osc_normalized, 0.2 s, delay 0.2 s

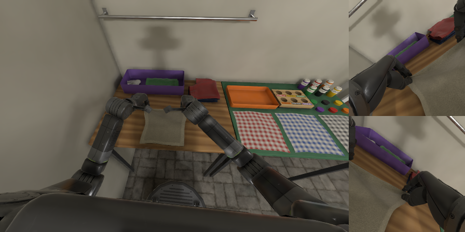R 503 -1 916, 25 11 -96, 96 7 26, 1, tips 15 36 125, 22 51 126, 2 52 126, -13 47 122, -28 49 109. L 497 195 916, 25 -11 -96, -96 7 -26, 2, tips 15 -36 125, 22 -52 126, 4 -53 126, -13 -47 122, -27 -49 109. Base. Head 5 52. Camera 74 8 1417, 60 5 -80, 9 -100 0

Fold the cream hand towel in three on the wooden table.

[-0.120, 0.002, -0.057, 0.011, -0.126, -0.011, 1.00, 0.000, 0.000, 0.000, 0.000, 0.000, 0.000, 0.000, 0.000, 0.000, 0.000, 0.000, 0.000, 0.000, 0.000, 0.000, -0.120, 0.008, -0.057, -0.013, -0.115, 0.011, 1.00, 0.000, 0.000, 0.000, 0.000, 0.000, 0.000, 0.000, 0.000, 0.000, 0.000, 0.000, 0.000, 0.000, 0.000, 0.000, 0.000, 0.000, 0.000, 0.000, 0.000]
